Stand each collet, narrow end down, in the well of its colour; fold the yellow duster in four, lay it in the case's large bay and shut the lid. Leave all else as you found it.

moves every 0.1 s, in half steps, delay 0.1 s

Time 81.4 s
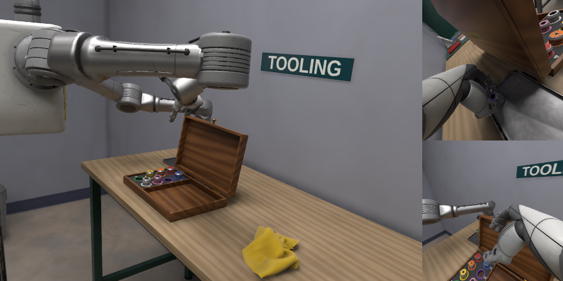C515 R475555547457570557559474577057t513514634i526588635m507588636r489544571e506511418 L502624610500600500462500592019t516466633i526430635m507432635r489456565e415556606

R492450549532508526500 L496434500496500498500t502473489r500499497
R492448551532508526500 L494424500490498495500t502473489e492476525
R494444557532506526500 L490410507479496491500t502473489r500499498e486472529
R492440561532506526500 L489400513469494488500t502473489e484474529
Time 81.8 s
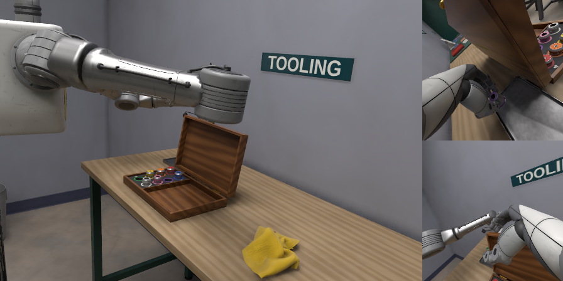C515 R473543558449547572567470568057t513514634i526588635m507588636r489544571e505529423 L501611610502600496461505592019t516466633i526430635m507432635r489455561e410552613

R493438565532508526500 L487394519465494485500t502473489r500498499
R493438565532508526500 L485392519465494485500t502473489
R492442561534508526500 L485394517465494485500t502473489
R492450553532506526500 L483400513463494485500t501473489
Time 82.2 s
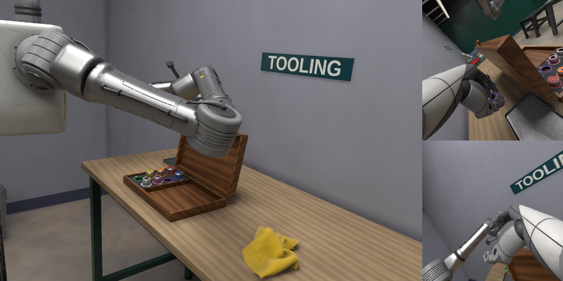C515 R472529572445520581575469558058t513514634i526588635m507588636r489544571e501550437 L500589613513595473459530586019t516466633i526430635m507432635r489453560e404549619

R494468534528506522500e444606562 L481406509463494485500t501473490
R497482516521506516500e443594542 L476412506465494485500t501473490
Re462560523 L472418500465494485500t501473490
L465422493465496483500t501473489
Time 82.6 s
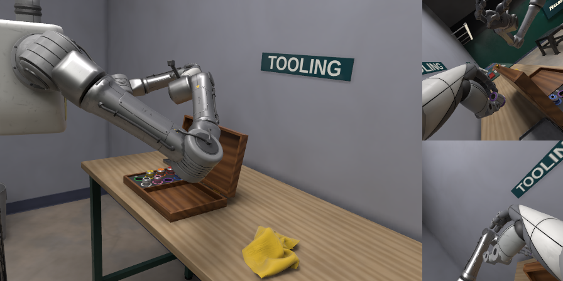C515 R472522579447498585581471550058t513514634i526588635m507588636r489544571e491567446 L496570615525583451460555573019t516466633i526430635m507433635r489453560e397549623

L459424487465496483500t501472489m499514493
R498500498502500500500 L453424481465494483500t501472489e446532508
L444426478465494485500t501473489
L436424475465496483500t501473489
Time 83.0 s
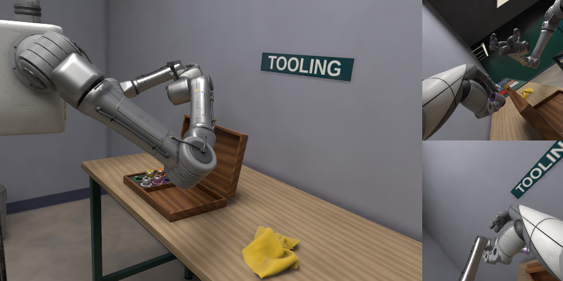C515 R472522579447497585582471550058t513514634i526588635m507588636r489544571e491568447 L486551611538563432467578553018t516466633i525431635m506433635r489453560e385557625

L432426469465496483500t501473489
L429426467465496483500t501473489
L429428465465498483500t501473489e441548484
L431432463465498483500t501473489e450550476
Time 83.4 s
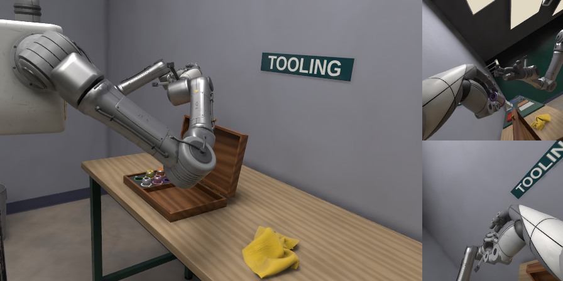C515 R472522579447497585582471550058t513514634i526588635m507588636r489544571e491568447 L474537606546543422475590534018t516466633i525430635m506433635r489453560e370567623

L439438464465498483500t500473489e469566456
L447448466464498481500t500473490e488576441
L466464470465498483500t500473490e507576431
L482478473469498484500t500473490e521568428
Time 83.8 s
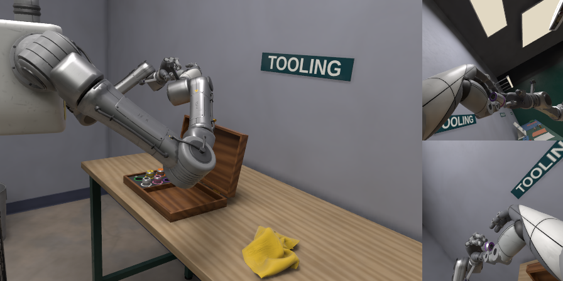C515 R472522579447497585582471550058t513514634i526588635m507588636r489544571e491568447 L462524599551517416486598511018t516466633i525430635m506433635r489453560e365581613

R500498496 L502490468479498489500t500473489e526546444
L515498463t500473489
L512498471t500473489
Lt500473489
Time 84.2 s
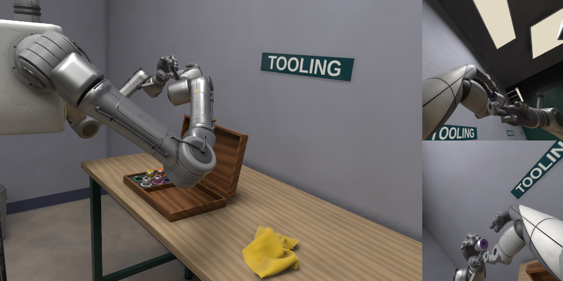C515 R472522579447497585582471550058t513514634i526588635m507588636r489544571e491568447 L463522593553503415492600499018t516466633i525431635m506433634r489453560e368587605

Lt500473490m500514493
Lt499473490
L500498496t499473490
Lt499473490
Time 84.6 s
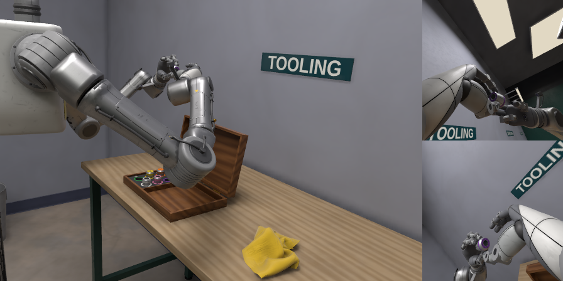C515 R472522579447497585582471550058t513514634i526588635m507588636r489544571e491568447 L463522593553503415492600499019t516466633i525431635m506433634r489453560e368587605

L502498494t499473490
Lt499473489
R498498496 L500498494t499473489
Lt499473490
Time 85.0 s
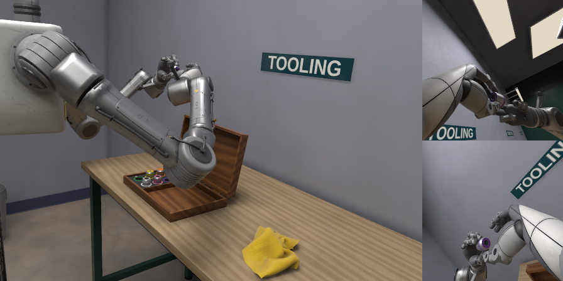C515 R472522579447497585582471550058t513514634i526588635m507588636r489544571e491568447 L464522593553503415492600499019t516466633i525431635m506433634r489453560e369587605

Lt499473490
Lt499473490
R494498500502500502500t501505500i500497500m500497500 Lt499473490
R486502507506502506500t501508500i500493500m500493500e470538524 Lt498473490
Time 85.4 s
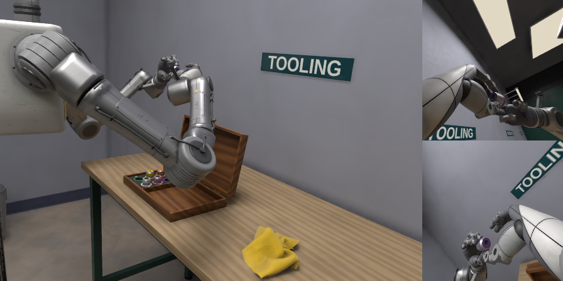C515 R472522579447496585582471550056t513515634i526587635m507587636r489544571e490569447 L464522592553503415492600499019t516467633i525431635m506433634r489453560e369587605

R481502515508502505500t502511500i500490500m500490500e456552535 Lt498473490
R480500522506502504500t502511500i500489500m500489500e465536537 Lt498473490
R481496519t502510500i500490500m500489500e482514531 Lt498473490
R489498513t501509500i500490500m500494500e490508523 Lt498473490
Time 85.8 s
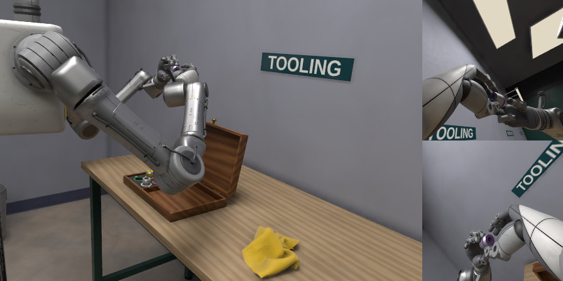C515 R468522584448491585583471548030t515528634i526574635m507574636r489544571e483577454 L463522592553503415492600499019t516467633i525431635m506433634r489453560e369587605

R496498504t500497500i500495500m500494500e493506515 Lt498473490
Rt500504499i499499500m500497499e496502506 Lt498473490
Rt502518495i498494498m500492497r500500498 Lt498473490
Rt503531490i498489496m500489495r500500497 Lt498473490
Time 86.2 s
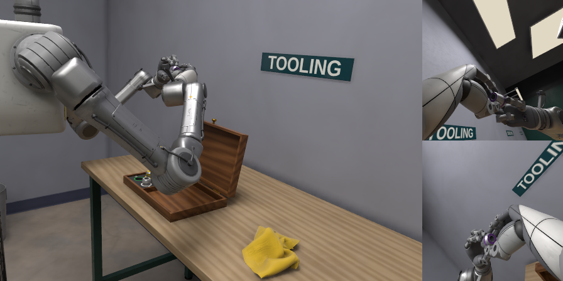C515 R468523585448492585583471548026t515528634i526571636m507570635r489544571e482578456 L464522592553503415492600499019t516467633i525431635m506433634r489453560e369587605

Rt504533488i498486495m500486494r500500497 Lt498473490
Rt504533488i498484495m499485494r500500497 Lt498473490
Rt503532488r500500497 Lt497473490
Rt503532488r500500497 Lt497473490
Rt503530489i498486495m500486494r500501497 Lt497473490
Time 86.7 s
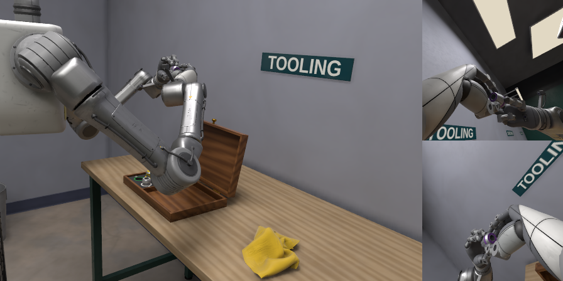C515 R467523585448492585583471548024t515530634i526570635m506570635r489544566e482578456 L464522592553503415492600499019t516467633i525431635m506433634r489453560e369587605

Rt503529490r500501497 Lt497473490
Rt503528490i497487496m500487495r500501497 Lt497473490
Rt502528490 Lt498485495i499509497m500508496
Rt502527491i498488496m500488495r500501498 Lt500499500i500501500m500501500
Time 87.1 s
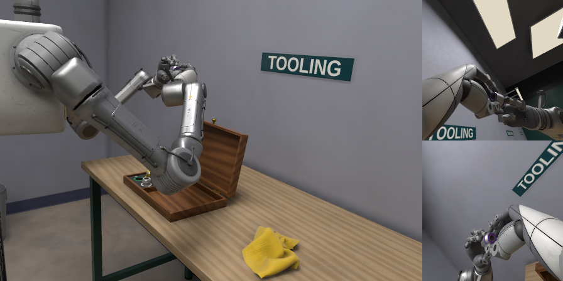C515 R467523585448492585583471548024t515530634i526570635m506570635r489545562e482578456 L464522592553503415492600499019t516467633i525431635m506433634r489453560e369587605

Rt502527491 Lt500501500i500499500m500499500
Rt502527491r500502499
Rt502526491 Lt500500499i500499500m500499500
Rt502526491 Li500499500m500499500
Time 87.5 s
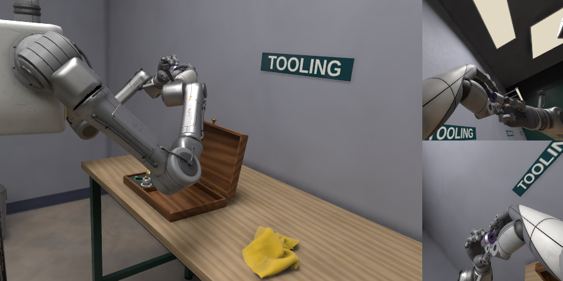C515 R468523585448492585583471548024t515530634i526570635m507570635r489547560e482578456 L463522592553503415492600499023t515469633i526429635m506431635r489453560e369587605

Rt502526491 L498498498t499504500i500496500m500495500
Rt502527491 Lt498509500i500492500m500489500r500502505
Rt502527491 Lt498511501i500489500m500488501r500503507
Rt502527491 Lt498511501i500489500m500488501r500503507
Rt502527491 Lt499509500i500491500m501491500r500501506
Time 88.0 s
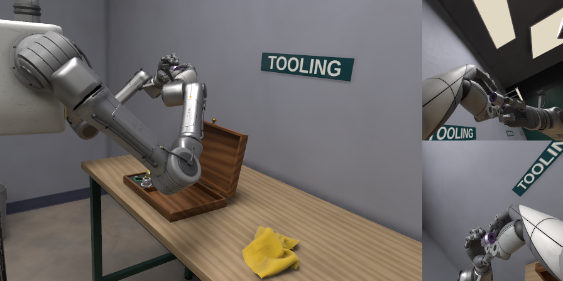C515 R468523585448492585583471548024t515530634i526570635m507570635r489547560e482578456 L463522593553503415492600499044t514479634i526419635m506420635r489456566e369587605

Rt502527491 Li500495500
Rt502527491 Li500498500
Rt502527491 Lt500501500r500500501
Rt502527491
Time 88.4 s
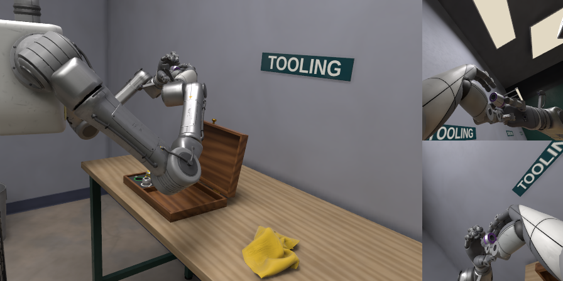C515 R468523585448492585583471548024t515530634i526570635m507570635r489547560e482578456 L463522593553503415492600499058t513486634i526412635m507412635r489456571e369587605

Rt502527491
R503498488500500498500t502527491 L494496502
R512500473498500496500t502527491 L485496517502500502500
R515508465493498492500t502527491 L482500529509498507500
R510520469485498483500t502527491 L488510529515494517500
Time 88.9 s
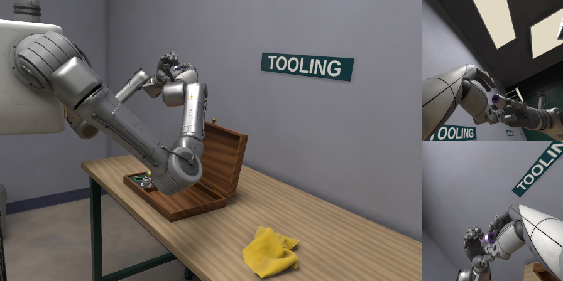C515 R469523582448494585583471548024t515530634i526570635m507570635r489547560e485575450 L462522595553505415491600500058t513486634i526412635m507412635r489456571e366586607

R500536476478496474500t502527491i497487496 L496526528522490524500
R494554478476496470500t502527491 L500548534526488528500
R494570478474494470500t502527491 L505564542526488528500e461460541
R492578478474494472500t503527491 L509576547526488528500
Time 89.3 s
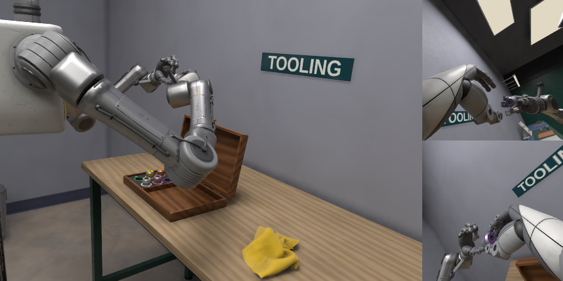C515 R469533577447516583576464555024t515530634i526571635m507570635r489547560e495563440 L461531603556527422473595514058t513486634i526412635m507412635r489456571e358578616

R492578478474492472500t503528490 L512582549526488528500
R491580481474490472500t502528490 L512586549526488528500
R491572483472490472500t502528490 L511584547526488528500
R491566483472490472500t502528490 L511582547526488530500
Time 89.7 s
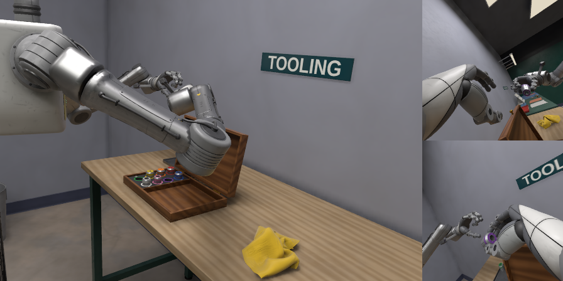C515 R468552573449542575564461566024t515530634i526571635m507570635r489547560e501550436 L464549614554551433454585527058t513486634i526412635m507412635r489456571e354573621

R491556485472488472500t502528490 L511580543526488530500e494466525
R491550489474488474500t502528490 L511576541526488528500e498468522
R493544490474488474500t502528490 L511572537526488528500e501470520
R493540490474486474500t502528490 L511566535526488528500
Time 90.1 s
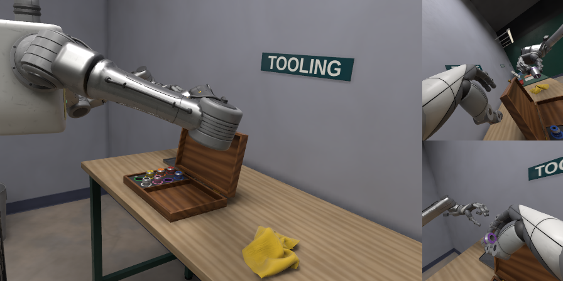C515 R467565571454564561552464578024t515530634i526571635m507570635r489547560e506535439 L466567625546572448435567536058t513486634i526412635m507412635r489456571e353566625

R495536492474484472500t502528490 L510564533528488528500
R496536494474484472500t502528490 L510564531526488528500
R496540494474484474500t502528490 L510566529526486528500
R496544494476484474500t502528490 L512570529526486528500
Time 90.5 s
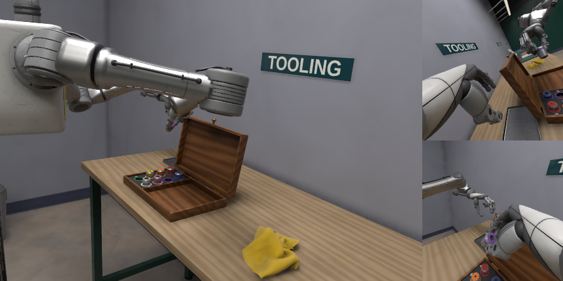C515 R466574569462582543536470588024t515530634i526571635m507570635r489547560e509518449 L468583633532588465420545540058t513486634i526412635m507412635r489456571e355562628

R495550492476482474500t502528491 L514574531528488528500
R495560492476480474500t502528491 L514584533526488528500
R493568492478480474500t501521493i499490497m499491496 L517588535526488528500
R491574493478480474500t501519494m499491497 L518590531526488526500
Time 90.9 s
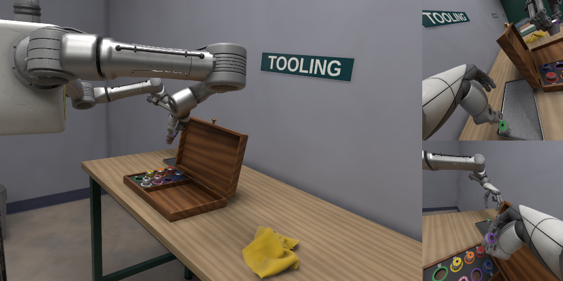C515 R466587567475594524519481596024t515530634i526571635m507570635r489547560e507509461 L471600641515598484410520538058t513486634i526412635m507412635r489456571e362560628

R491576493480480473500t501521494e481482576 L516578523524490524500
R491576493480478473500t501522493e478490578 L509558509517492517500
R489570493482478475500t501523493i498488497m500489496e477496570 L504534500511496509500
R489560493484480477500t501524493e477500564 L500516496
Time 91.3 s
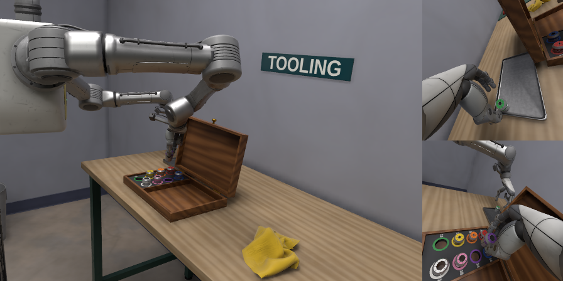C515 R466604566491599506501494600025t515530634i526571635m506570636r489547560e504507475 L473616647501600498406501534058t513486634i526412635m507412635r489456571e368562626

R494548496491486483500t501524492e481506547 L500500496
R496548496t501524492i498487496m500488495
R498540494t501524492
R500522494500500500500t501523493i498488496m500489496
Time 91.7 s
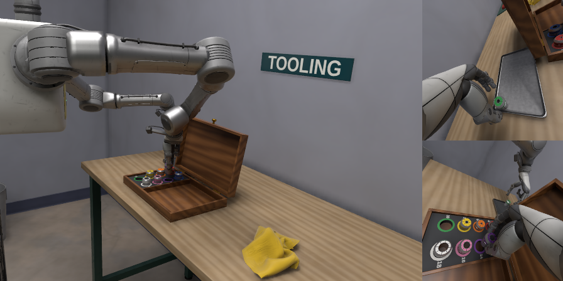C515 R465616565500600500493500600024t515530634i526571635m506570635r489547560e501512481 L473617647500600499406500534058t513486634i526412635m507412635r489456571e368562626

Rt501523493
Rt501523493
Rt501523493
Rt501524492
